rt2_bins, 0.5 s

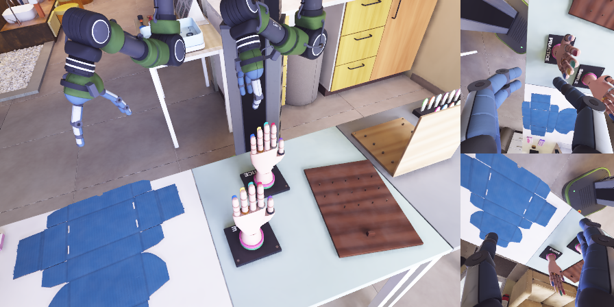R 565 -270 353, 0 0 -100, -94 35 0, 126, tips 0 -75 146, 12 74 147, -12 74 147. L 356 82 323, -10 -6 -99, 83 54 -12, 50, tips 0 34 145, 12 -33 147, -12 -33 147. Base. Camera 1031 237 792, -67 -24 -71, -24 97 -10

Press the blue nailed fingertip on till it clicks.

1 128 128 128 128 128 128 0 128 128 128 128 128 128 128 128 128 128 128 128 128 128 128 152 128 128 128 128 128 128 128 128 128 128 128 128
